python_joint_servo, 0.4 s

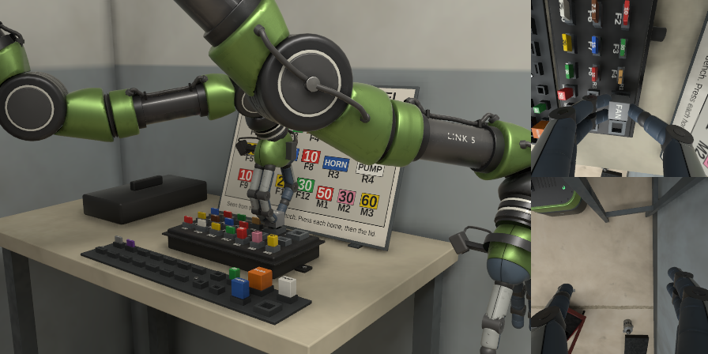R joints 34 37 41 -23 -111 -36, 492 -550 7, 0 0 -100, 100 0 0, 126, tips 0 -75 146, 12 74 147, -12 74 147. L joints -36 25 74 -23 -70 -139, 572 -97 78, -5 -1 -100, 100 3 -5, 20, tips 0 18 143, 12 -19 146, -12 -19 146. Torso joints 753. Base. Camera -225 -773 376, 73 64 -22, 66 -75 -1
right.servo_j([0.598, 0.644, 0.721, -0.399, -1.943, -0.633])
right.gripper.move(0.126)
right.move_thumb(0.000, -0.075, 0.146)
right.move_index(0.012, 0.074, 0.147)
right.move_middle(-0.012, 0.074, 0.147)
left.servo_j([-0.633, 0.432, 1.292, -0.403, -1.213, -2.429])
left.gripper.move(0.020)
left.move_thumb(0.000, 0.018, 0.143)
left.move_index(0.012, -0.019, 0.146)
left.move_middle(-0.012, -0.019, 0.146)
torso.move(0.753)
base.move(0.000, 0.000, 0.000)

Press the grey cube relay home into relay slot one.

right.servo_j([0.597, 0.652, 0.707, -0.398, -1.939, -0.630])
left.servo_j([-0.633, 0.430, 1.256, -0.405, -1.184, -2.417])
left.gripper.move(0.005)
left.move_thumb(0.000, -0.009, 0.130)
left.move_index(0.012, 0.006, 0.136)
left.move_middle(-0.012, 0.004, 0.137)
torso.move(0.752)
